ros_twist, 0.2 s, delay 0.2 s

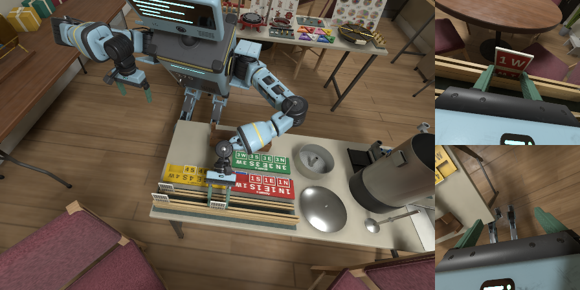R 409 -140 242, 0 0 -100, 0 -100 0, 110. L 684 318 87, 85 18 -50, 20 -98 0, 56. Base. Camera 923 343 833, -55 -12 -83, -30 95 6

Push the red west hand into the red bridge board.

right_twist: {linear: {x: 0.000, y: 0.000, z: 0.000}, angular: {x: 0.00, y: 0.00, z: 0.00}}
right_gripper: {position: 0.110}
left_twist: {linear: {x: 0.000, y: 0.000, z: 0.103}, angular: {x: 0.00, y: 0.00, z: 0.00}}
left_gripper: {position: 0.048}
cmd_vel: {linear: {x: 0.000, y: 0.000}, angular: {z: 0.00}}
